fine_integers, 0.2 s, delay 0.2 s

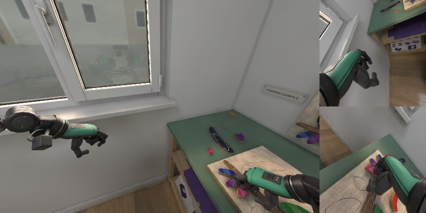R 359 -303 829, 0 0 -100, 78 62 0, 16, tips 17 25 106, 17 68 107, 6 43 74, -10 40 66, -21 40 59. L 437 270 945, -1 0 -100, -77 64 1, 17, tips 17 -25 106, 17 -69 108, 6 -43 74, -10 -40 66, -21 -39 60. Base. Camera 167 3 1289, 88 4 -48, 4 -100 -1
35852,-30331,82904,-13687,-28247,-65,1579,1726,2501,10602,1718,6832,10684,620,4329,7420,-970,4006,6594,-2143,3956,5906,43727,26964,94530,13278,-28389,-84,1691,1688,-2451,10635,1693,-6936,10765,633,-4349,7410,-992,-4029,6596,-2093,-3870,5961,0,0,0

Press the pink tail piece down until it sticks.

35770,-30331,82453,-13685,-28220,-30,1588,1657,2515,10615,1688,6837,10763,621,4334,7374,-974,3971,6571,-2133,3965,5896,43738,26988,94520,13279,-28389,-84,1683,1683,-2458,10634,1662,-7004,10829,634,-4350,7421,-995,-4031,6597,-2144,-3903,5890,3,5,1
